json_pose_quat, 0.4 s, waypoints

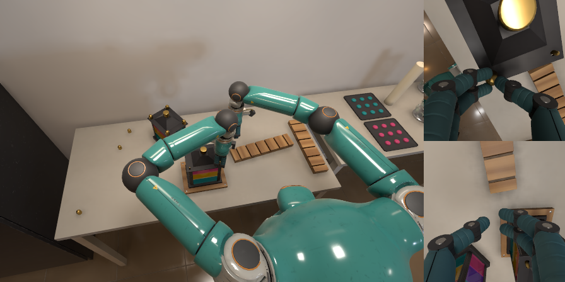R 537 55 165, 0 1 -100, -100 8 0, 12, tips 0 -15 145, 12 14 146, -12 14 146. L 405 144 182, 0 1 -100, 86 -51 0, 2, tips 0 9 143, 12 -11 145, -12 -10 145. Base. Camera -37 333 953, 56 -19 -80, -28 -96 3
{"right": {"position": [0.537, 0.055, 0.165], "rotation": [0.004, -0.680, 0.733, 0.006], "gripper": 0.012, "thumb": [0.000, -0.015, 0.145], "index": [0.012, 0.014, 0.146], "middle": [-0.012, 0.014, 0.146]}, "left": {"position": [0.405, 0.144, 0.182], "rotation": [0.002, -0.868, -0.497, -0.004], "gripper": 0.002, "thumb": [0.000, 0.009, 0.143], "index": [0.012, -0.011, 0.145], "middle": [-0.012, -0.010, 0.145]}, "base": [0.000, 0.000, 0.000]}

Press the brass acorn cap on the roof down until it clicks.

{"right": {"position": [0.539, 0.055, 0.165], "index": [0.012, 0.013, 0.146], "middle": [-0.012, 0.015, 0.146]}, "left": {"position": [0.404, 0.145, 0.166], "rotation": [0.004, -0.868, -0.497, -0.002], "gripper": 0.000, "thumb": [0.000, -0.007, 0.135], "index": [0.012, 0.004, 0.140], "middle": [-0.012, 0.005, 0.139]}}
